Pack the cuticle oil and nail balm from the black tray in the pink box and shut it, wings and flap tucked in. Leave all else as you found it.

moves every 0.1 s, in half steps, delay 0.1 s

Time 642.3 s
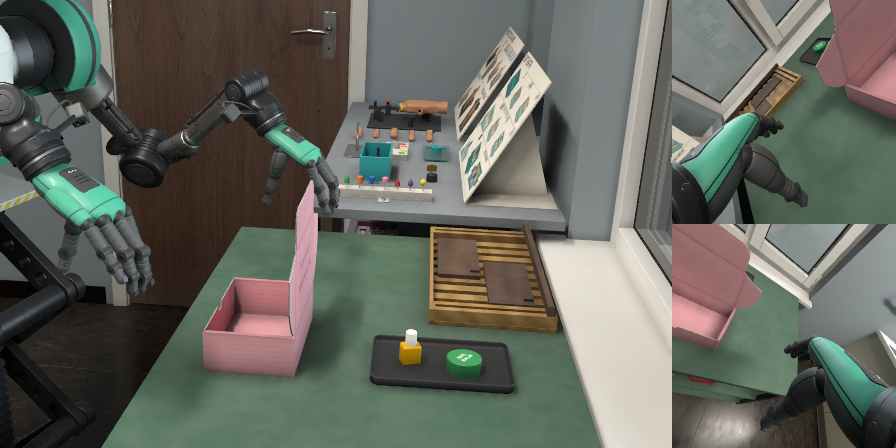C520 R430599489500600501594500465096t515488623i521606624m504606625r487607622l472604602e340595471 L483614607500600500406500535096t515512623i521394624m504394625r487393622l472396602e406610661

hold
B502499502
B508495508
B516490516
B523485524
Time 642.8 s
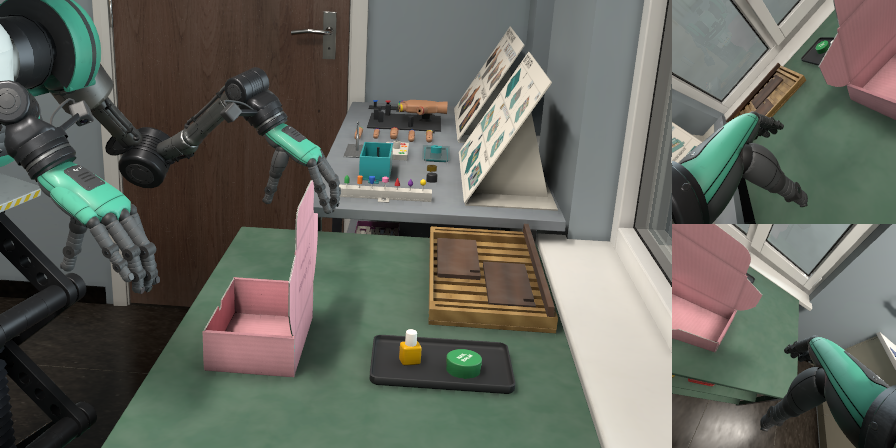C520 R434598488500600500594500467096t515488623i521606624m504606625r487607622l472604602e345595467 L484614608500600500405500533096t515512623i521394624m504394625r487393622l472396602e406610660

B529481530
B533478534
B537477538
B538476540
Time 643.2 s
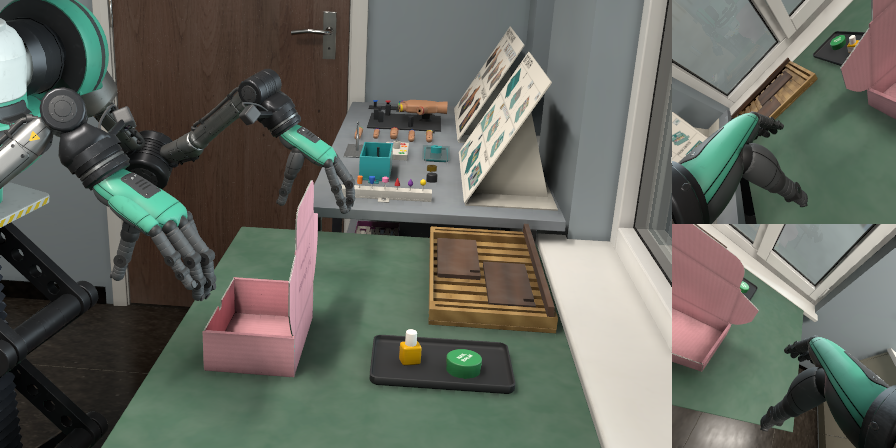C520 R454599484500600501597500477096t515488623i521606624m504606625r487607622l472604602e367595455 L492614608500600500403500523096t515512623i521394624m504394625r487393622l472396602e409610653

B538476539
B536477537
B532480533
R498498502 B526483527
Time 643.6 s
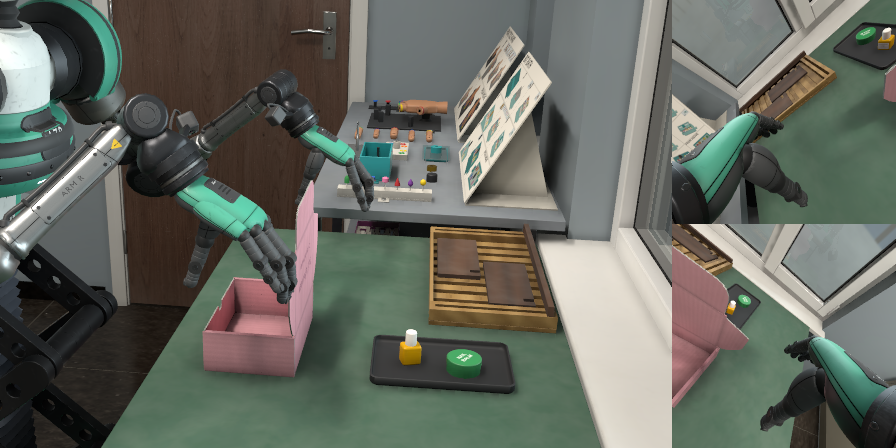C520 R474599483500600501599500486096t515488623i521606624m504606625r487607622l472604602e387595447 L499614610500600500401500513096t515512623i521394624m504394625r487393622l472396602e411610647

B520487521
B513491513
hold
hold
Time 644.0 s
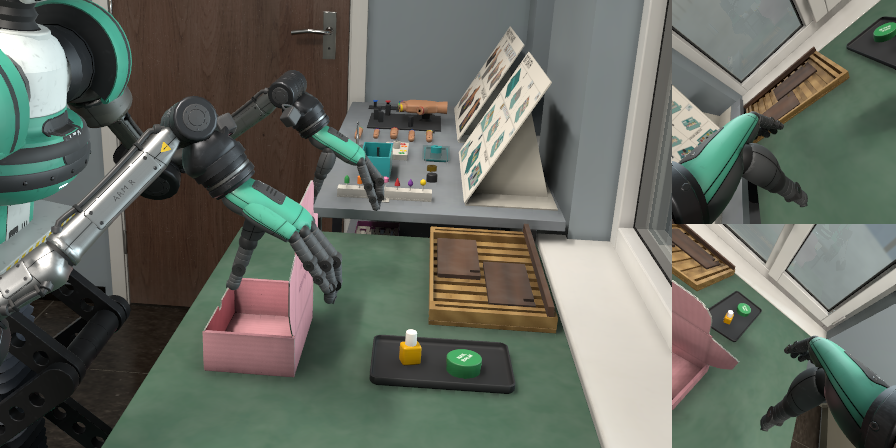C520 R485599483500600501600500492096t515488623i521606624m504606625r487607622l472604602e402595441 L504614611500600500400500508096t515512623i521394624m504394625r487393622l472396602e414610643

hold
hold
hold
hold
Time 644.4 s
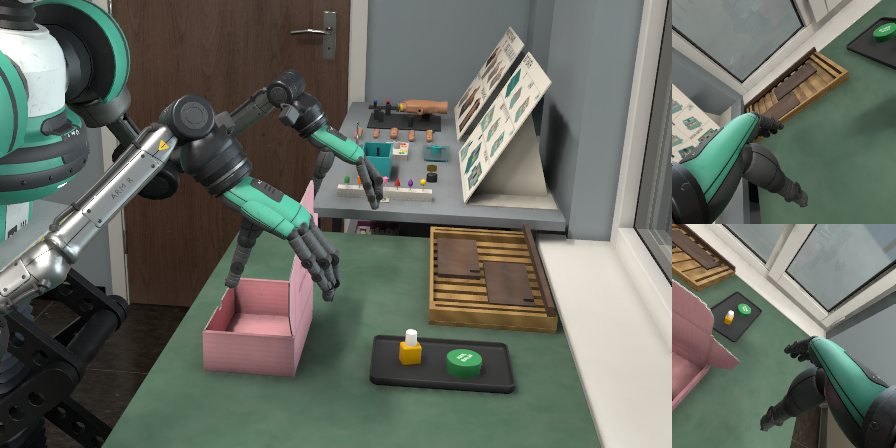C520 R484599484500600500600500492096t515488623i521606624m504606625r487607622l472604602e403595441 L503614612500600500400500508096t515512623i521394624m504394625r487393622l472396602e414610643

hold
hold
R519512521498476498500t500503501i500497501m500497500r500497500l500498501
R541526537496454496500t500508501i500492501m500491500r500491500l500494503
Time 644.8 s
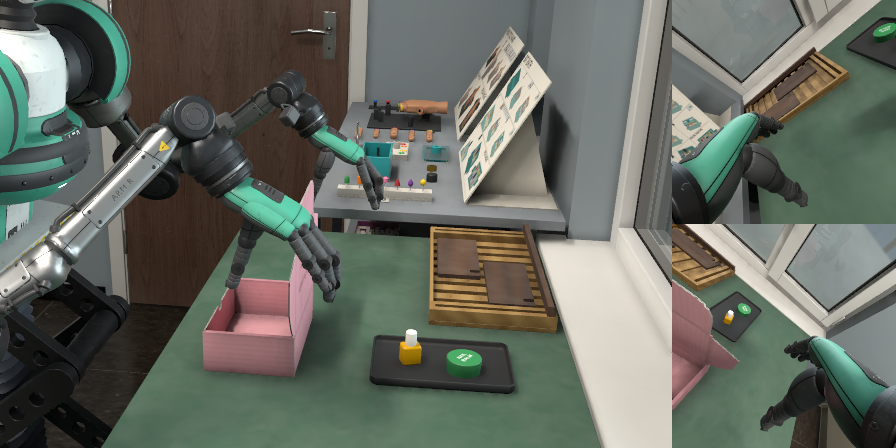C520 R484599484500600500600500494096t515488623i521606624m504606625r487607622l472604602e403595441 L503614612500600500400500508096t515512623i521394624m504394625r487393622l472396602e414610643

R549532545494446494500t500512501i500489501m500488500r500488500l500492504
R549530545493444492500t500512500i500488500m500488500r500488500
R547530547495444492500t500511500i500489500m500488500r500488500l501495502
R547530547496444494500t500512500i500489500m500488500r500488500l501493503
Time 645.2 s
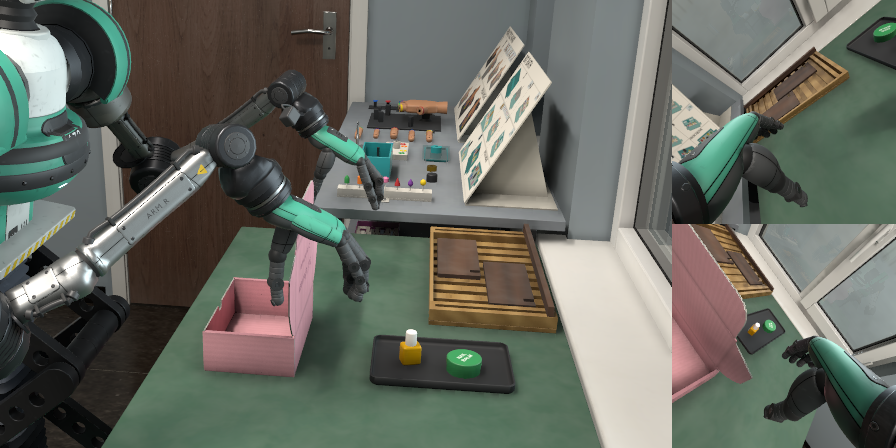C520 R495606493504600496594497534075t515502624i521591626m504592625r488592622l472596606e407596444 L503614612500600500400500508096t515512623i521394624m504394625r487393622l472396602e414610643

R547530545496444494500t500513500i500489500m500488500r500488500l500488503
R549530545495444492500t500504500i500499500m500499500r500495500l500490502
R549530545495444492500t501514499i500494500m500497500r500496500l500491500
R549530545495444492500t500502500m500496500r500497500l500499499
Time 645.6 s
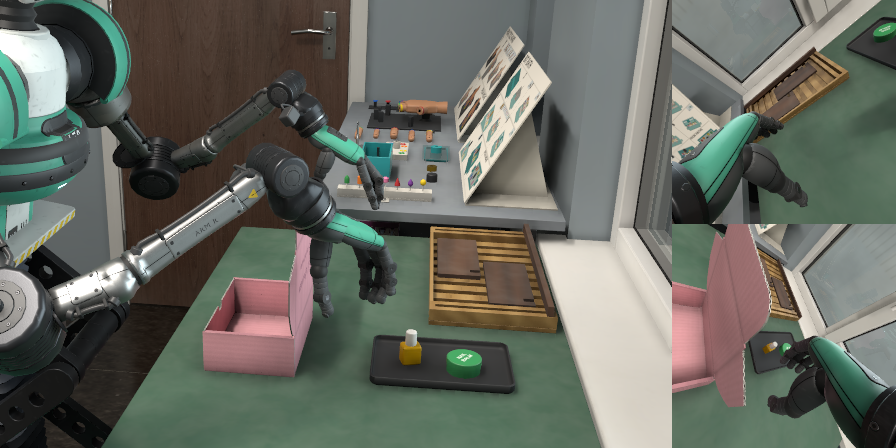C520 R506613503510599495572496570054t515513624i521582626m504582625r488580622l473583610e416596450 L503614612500600500400500508096t515512623i521394624m504394625r487393622l472396602e414610643

R547530545496444494500t500502500l500497500
R547528545496444494500t500506499i500496499l500498500
R549528545495444492500t500499500i500500499
R549530545495444492500i500501500
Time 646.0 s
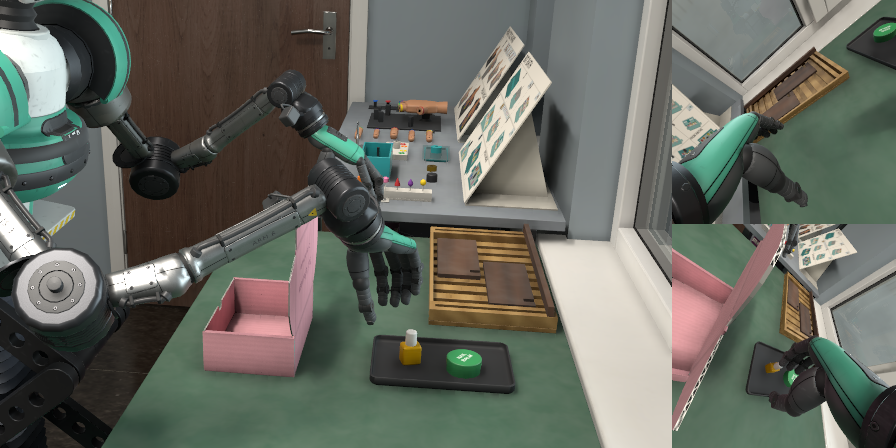C520 R516620513516599497537497593040t515521624i521575625m504577625r488577622l473580609e427594459 L503614612500600500400500508096t515512623i521394624m504394625r487393622l472396602e414610643

R547528543496444494500
R545526539496448494500
R528516524498468494500
hold
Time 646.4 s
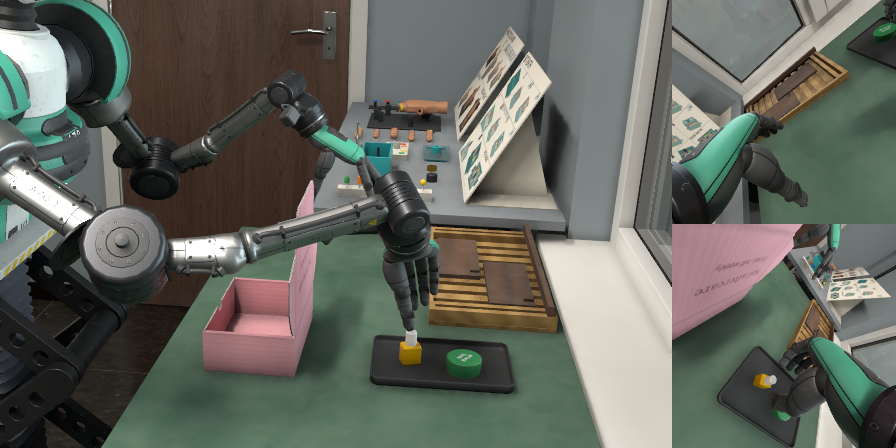C520 R526626522520598501498500600045t515517624i521577625m504577625r488577622l473579609e441587474 L503614612500600500400500508096t515512623i521394624m504394625r487393622l472396602e414610643

R500500498
hold
R500504500t500503500i500497500m500497500r500497500l500497500
R502528504t500505500i500495500m500495500r500495500l500495500
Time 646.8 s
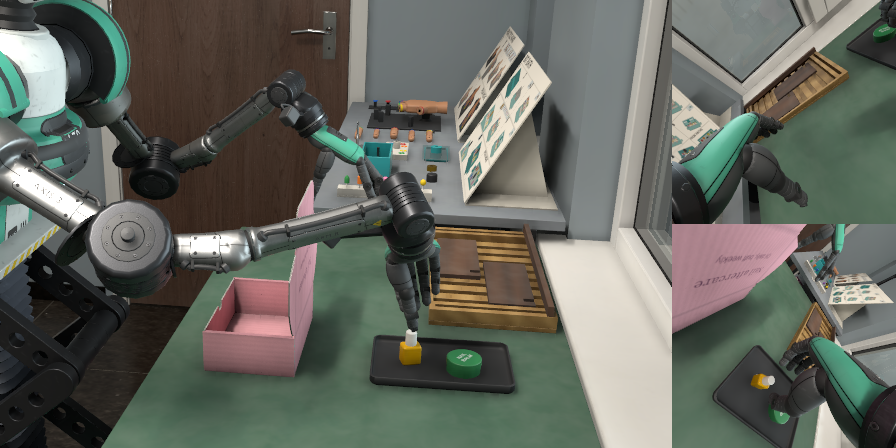C520 R527627522521598501497500600044t515517624i521576625m504577625r488577622l473579609e442586475 L503614612500600500400500508096t515512623i521394624m504394625r487393622l472396602e414610643

R504552506500502500500i500495500m500495500r500495500l500495500
R502556506500504500500t500504500i500495500m500495500r500495500l500495500
R502546504t500504500i500495500m500495500r500495500l500495500
R500534500t500504500i500495500m500495500r500495500l500495500
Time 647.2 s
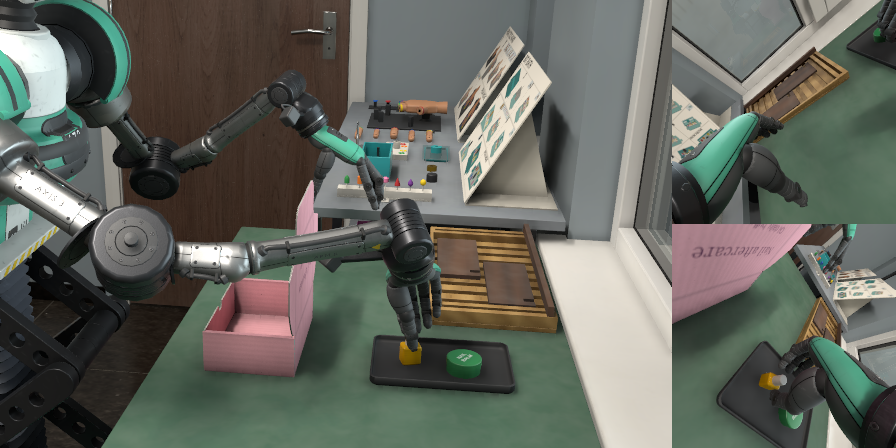C520 R527637523521598501498500600033t515522624i521570625m504571625r488571622l472573609e441588478 L503614612500600500400500508096t515512623i521394624m504394625r487393622l472396602e414610643

R500522500t500504500i500495500m500495500r500495500l500495500
Rt500504500i500495500m500495500r500495500l500495500
R500502500t500504500i500495500m500495500r500495500l500495500
Rt499504500i500495500m500495500r500495500l500495500
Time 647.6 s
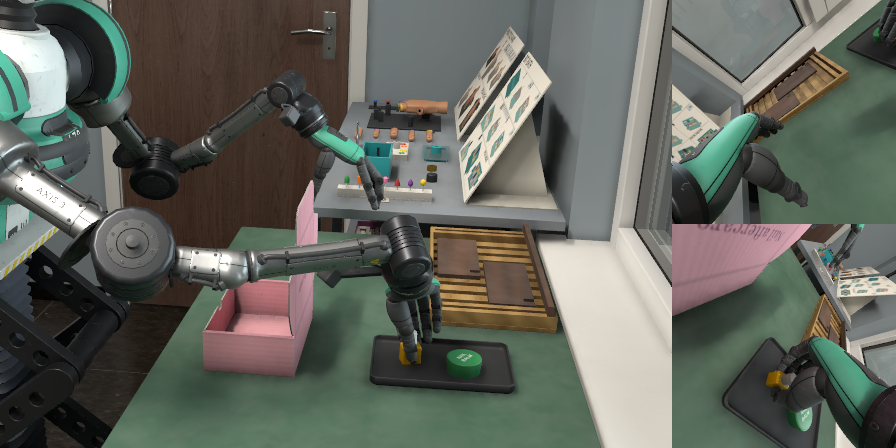C520 R527641523521598501498500600021t516527624i521563625m504564626r488564622l472565609e441589479 L503614612500600500400500508096t515512623i521394624m504394625r487393622l472396602e414610643

Rt499500500i500495500m500499500r500495500l500495500
Rt500503499i500499499m500499499r500495500l500495500
Rt501509498i500497499m500498499
Rt501515496i500495498m500496498
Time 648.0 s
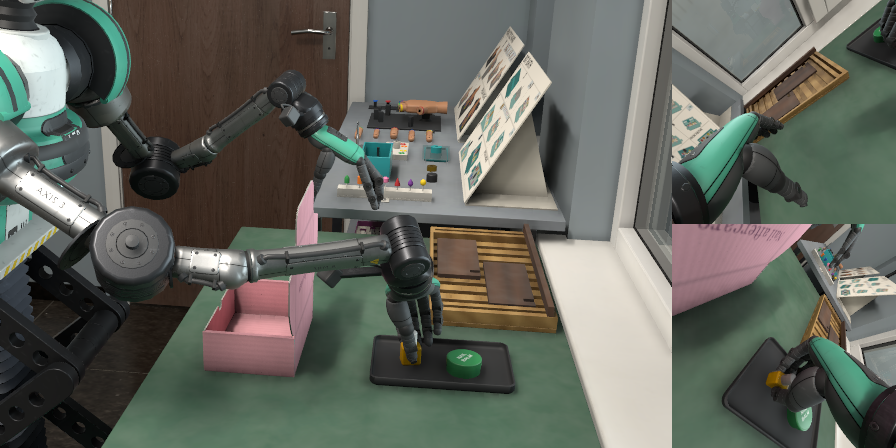C520 R527641523521598500498500600020t515527624i521561625m504563626r488558622l472560609e441589479 L503614612500600500400500508096t515512623i521394624m504394625r487393622l472396602e414610643

Rt501515496i500493498m500495498
Rt501514496i499492497m500494498r500499500l500499500
hold
R500494502
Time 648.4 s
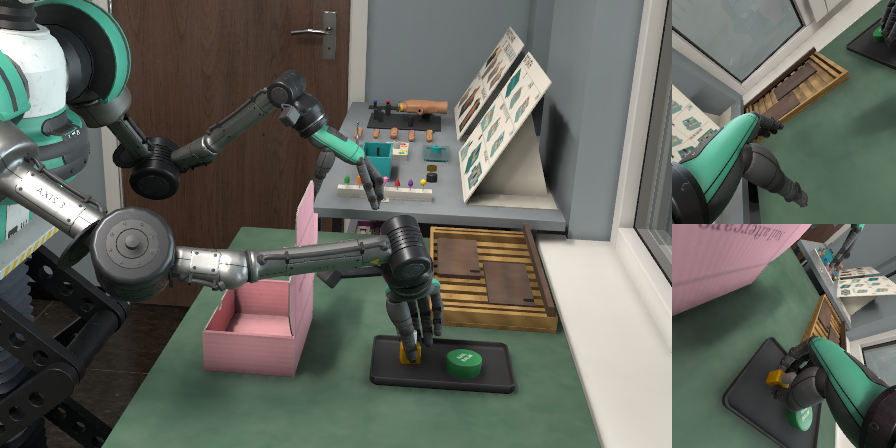C520 R527641523521598500498500600017t516530624i521562625m504563625r488557622l472558609e441589479 L503614612500600500400500508096t515512623i521394624m504394625r487393622l472396602e414610643

R500472506
R503444514500502500500
R504422530500506500500
R505414548500510500500
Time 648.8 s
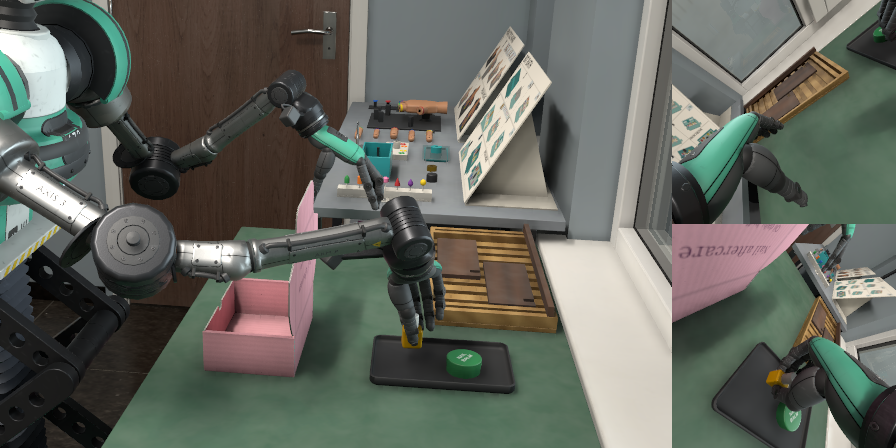C520 R528633525521598500500500600017t516530624i520562625m504562625r488556622l472558609e442588479 L503614612500600500400500508096t515512623i521394624m504394625r487393622l472396602e414610643

R500414562500514500500
R493420571500520500500
R481426575500526500500
R471432578500532500500
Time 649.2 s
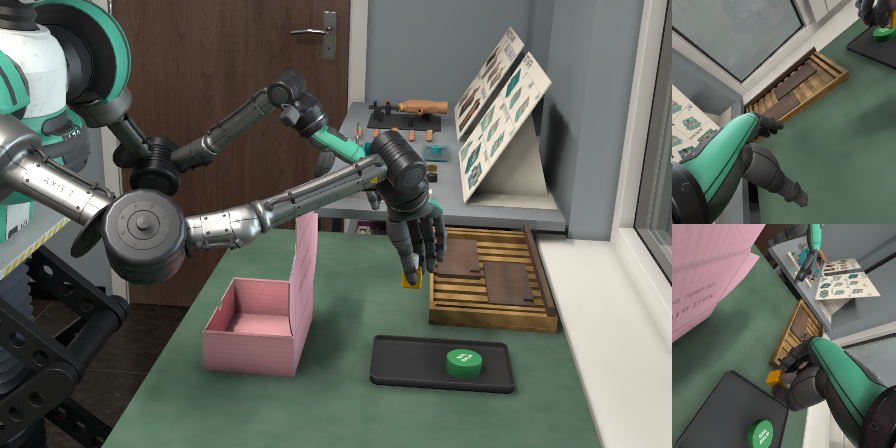C520 R527613541521598497515500599017t516530624i520562625m504562625r488556622l472558609e445584482 L503614612500600500400500508096t515512623i521394624m504394625r487393622l472396602e414610643

R459440579500536500500
R449446578500540500500
R439450574500542500500
R431454571500544500500
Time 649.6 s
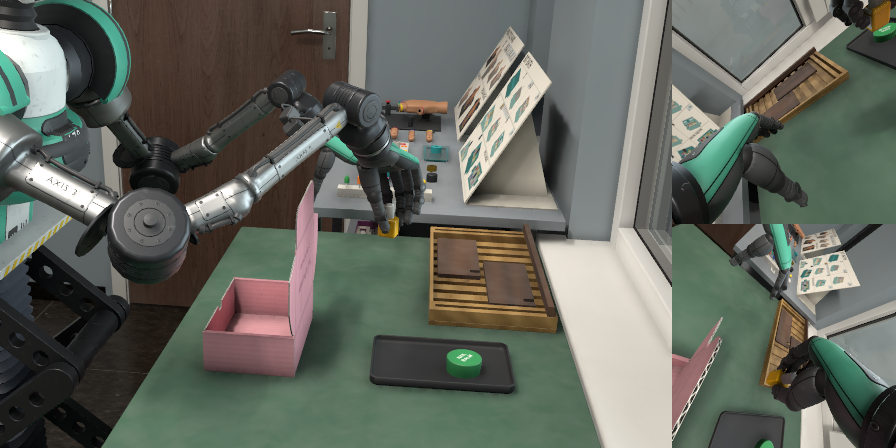C520 R518602556520598492539500592017t516530624i520562625m504562625r488556622l472558609e445585485 L503614612500600500400500508096t515512623i521394624m504394625r487393622l472396602e414610643

R422462564500548500500
R416472556500550500500e502500528
R407486545502550500500e507488514
R402500533500550502500e514474501
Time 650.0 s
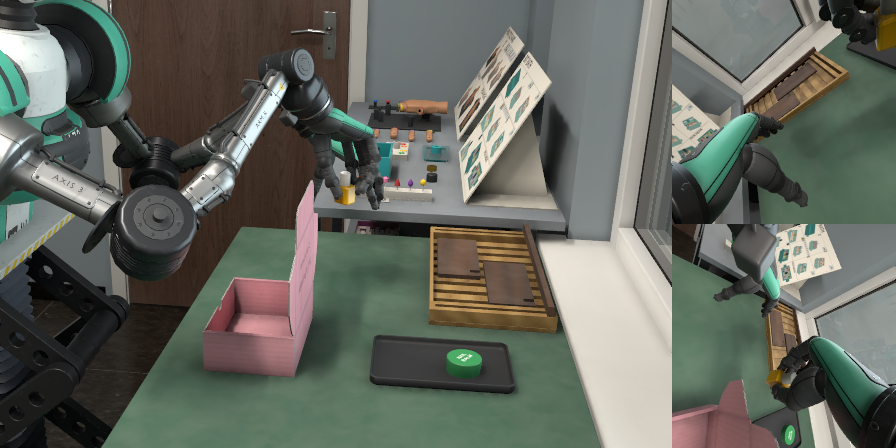C520 R498594570515598485572499569017t516530624i520562625m504562625r488556622l472558609e445585490 L503614612500600500400500508096t515512623i521394624m504394625r487393622l472396602e414610643

R401520515500550502500e516470493
R406538497500550502500t499513496e511472489
R420554475500552502500e509476483
R437566458498554502500e506478477
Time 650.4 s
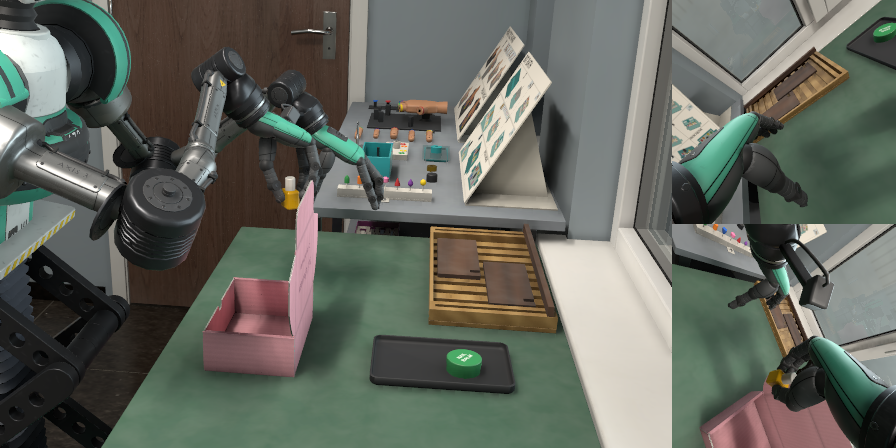C520 R479600571510598482591499542017t515530624i520562625m504562625r488556622l472558609e447581489 L503614612500600500400500508096t515512623i521394624m504394625r487393622l472396602e414610643

R462574441498552502500e504478468
R487574427498550502500e501480458
R506572419500548502500e491500457
R515564425500542502500e483518461
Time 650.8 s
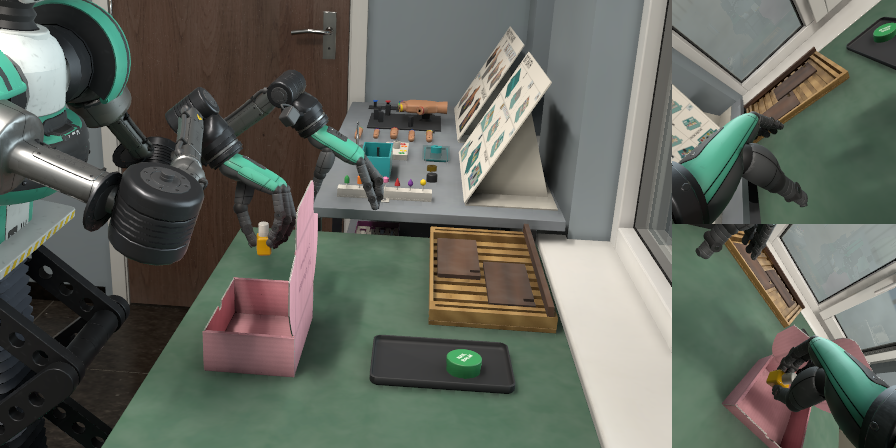C520 R472615558502598480600499505017t515530624i520562625m504563626r488556622l472558609e448577482 L503614612500600500400500508096t515512623i521394624m504394625r487393622l472396602e414610643

R511538453498526502500
R503514484
hold
R498498500500500500500
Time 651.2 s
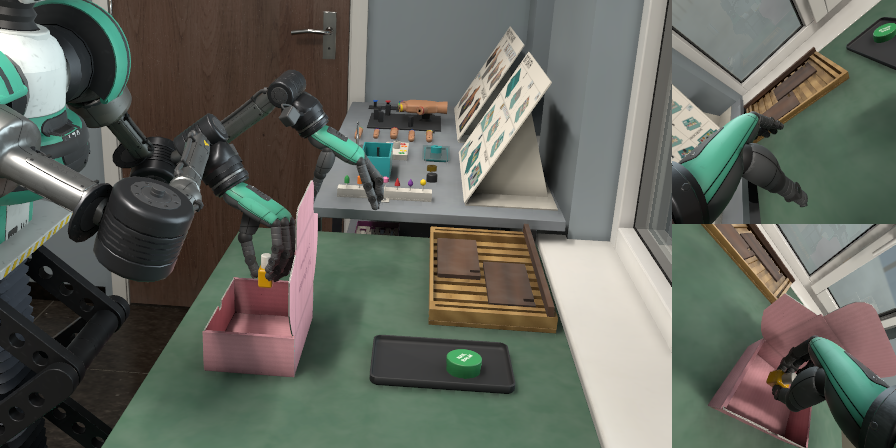C520 R474622549498598479599500489017t515530624i520562625m504563626r488556622l472558609e445579476 L503614612500600500400500508096t515512623i521394624m504394625r487393622l472396602e414610643

hold
R500500500
R500504502
R498522504500498500500
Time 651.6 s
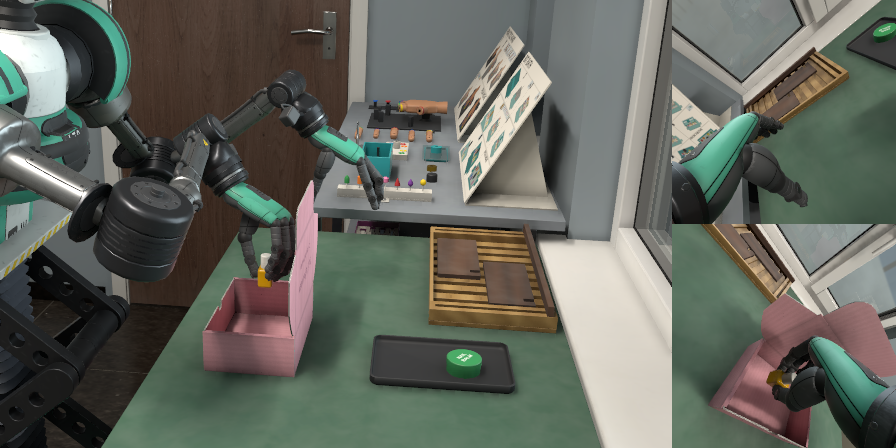C520 R474622550498598480599500489017t515530624i520562625m504563626r488556622l472558609e445579476 L503614612500600500400500508096t515512623i521394624m504394625r487393622l472396602e414610643

R496542506500496500500
R496554504
R498556502
R500550500e494512500
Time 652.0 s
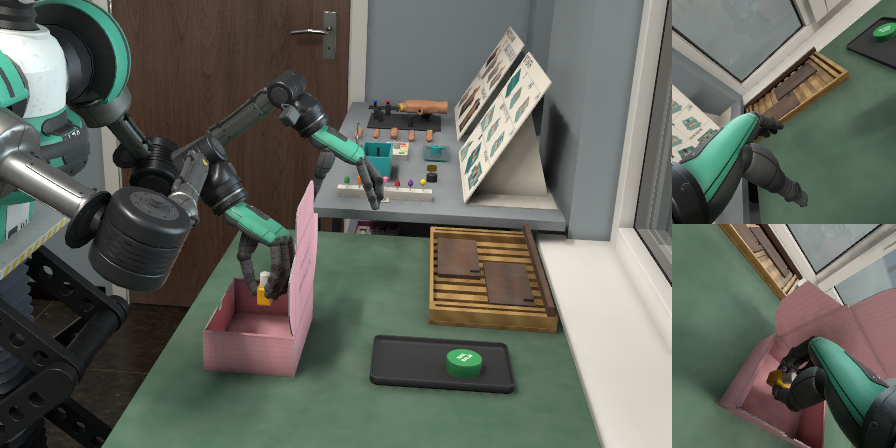C520 R473632551498598479600500491017t515530624i520562625m504563626r488556622l472558609e444583477 L503614612500600500400500508096t515512623i521394624m504394625r487393622l472396602e414610643

R500540498
R500528500
R500518500
hold
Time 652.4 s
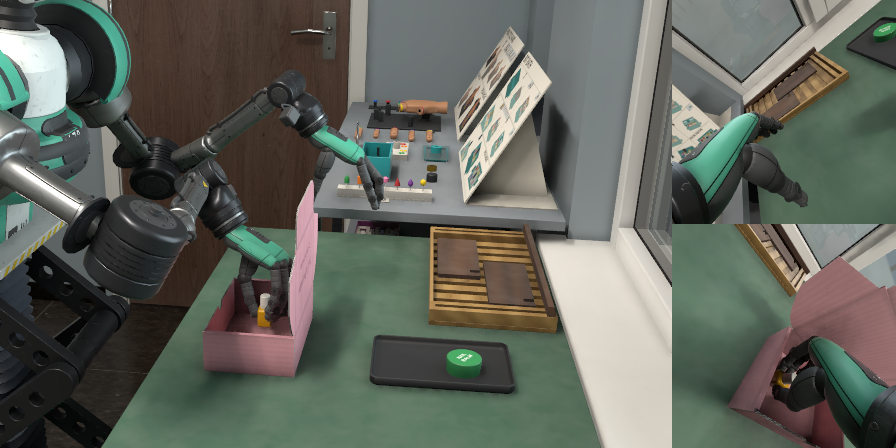C520 R473640551498598479600500491017t515530624i520562625m504563626r488556622l472558609e443585477 L503614612500600500400500508096t515512623i521394624m504394625r487393622l472396602e414610643

hold
hold
hold
Rt500510497i500494498m501495498
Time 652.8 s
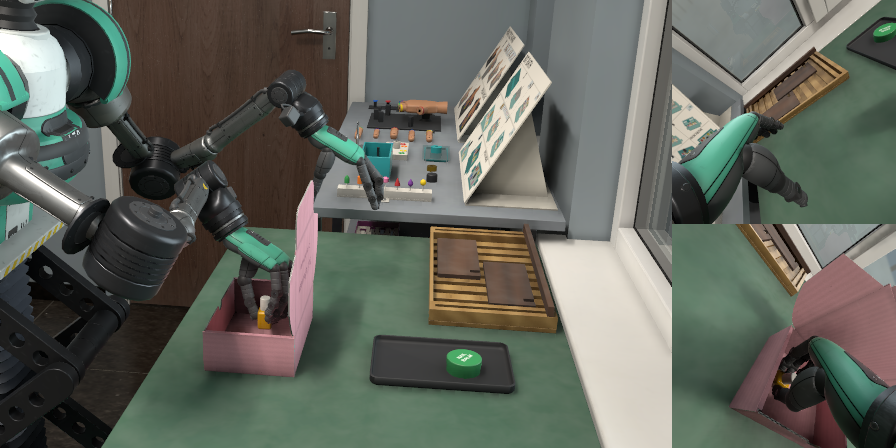C520 R473640551498598480600500491017t515530624i520562625m504563626r488556622l472558609e442586477 L503614612500600500400500508096t515512623i521394624m504394625r487393622l472396602e414610643

R500496500t500503499i500498499m500498499
Rt500499500i500501500m500501500r500501500
R500492500t500499500i500502500m500502500r500502500l500502500
R498476500t500499500i500502500m500502500r500503500l500503500
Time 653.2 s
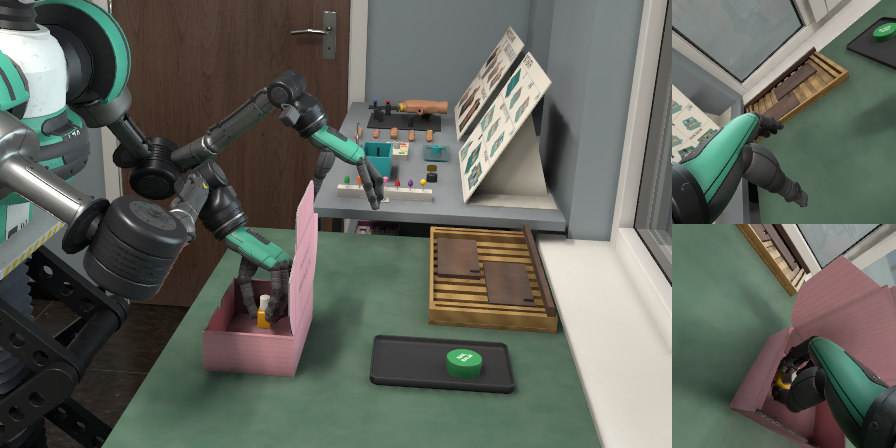C520 R473640551498598480600500491020t515528624i520563625m504564626r488557622l472558609e442586477 L503614612500600500400500508096t515512623i521394624m504394625r487393622l472396602e414610643

R498458500t500498500i500502500m500502500r500503500l500504500
R494442500t500495500i500506500m500507500r500507500l500507500
R488430505t500490500i500511500m500511500r500515500l500516500
R484418523t500485500i500516500m500514499r500520500l499518501e526458526
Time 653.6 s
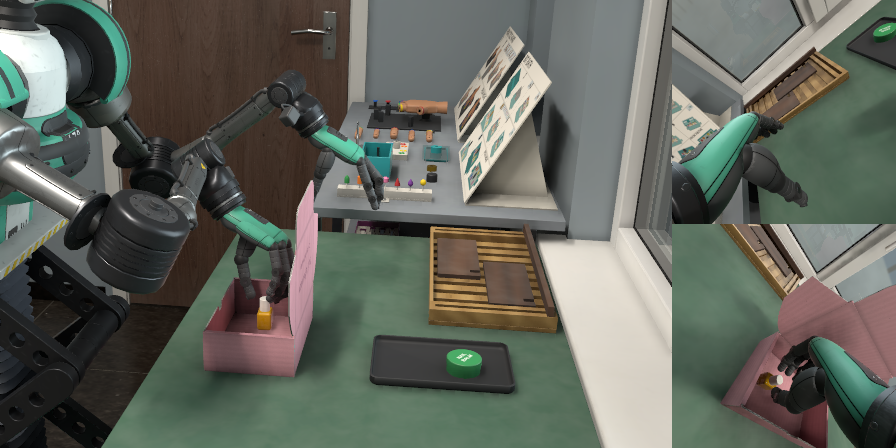C520 R472630551498598480600500491029t515524624i521568625m504569626r488563622l472565609e443583476 L503614612500600500400500508096t515512623i521394624m504394625r487393622l472396602e414610643

R483412547t500483500i500517500m500516499r500522500l500522500e540428549
R489416567t500485500i500516500m500515500r500517500l501514499e541410567
R499422578500500500500r500511500e533404576
R516426579504498500500l501504498e523402571
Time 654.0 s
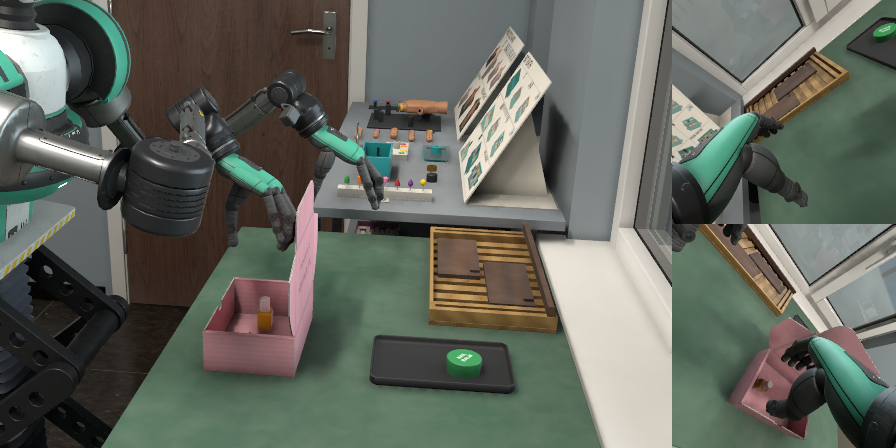C520 R470612562498598480600500491068t515505624i521589625m504588625r488588622l472588610e450570486 L503614612500600500400500508096t515512623i521394624m504394625r487393622l472396602e414610643

R533428572506496502500e512400553
R557434548508494501500e502418528
R580444523510492499500e498450502
R596462491510494499500e500482478
